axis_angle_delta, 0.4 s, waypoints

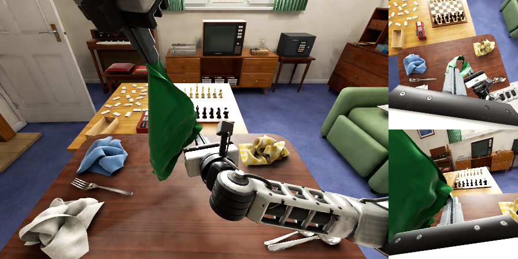R 490 -14 978, 95 22 -23, 23 -97 2, 2. L 450 78 1202, 49 -17 -85, -41 -91 -5, 2. Base. Head 0 37. Camera 127 0 1283, 80 0 -60, 0 -100 0

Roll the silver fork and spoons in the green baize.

right position: 1.5 -2.6 2.1; rotation: -0.37 0.72 0.59 12.6; gripper: 0.3
left position: 0.0 1.5 -1.2; rotation: 0.47 -0.12 -0.87 11.7; gripper: 0.4
base: 0.0 0.0 0.0
head: 0.0 0.1
